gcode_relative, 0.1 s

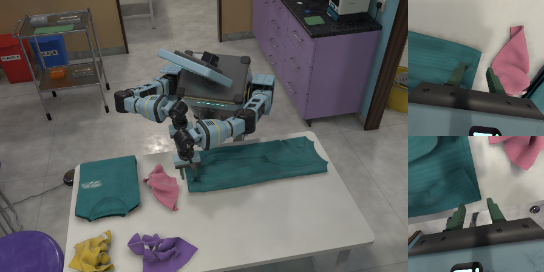R 455 -67 903, -2 3 -100, 41 -91 -3, 49. L 634 17 900, -1 4 -100, 42 -91 -4, 49. Base. Camera 1771 464 2172, -72 -23 -65, -27 96 -5

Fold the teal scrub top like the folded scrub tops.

T1 G91 G1 X-0.4 Y0.7 Z-13.4 A0.4 B0.2 C0.1 S48.6
T2 G91 G1 X0.3 Y1.1 Z-12.8 A0.8 B0.3 C-0.1 S48.8
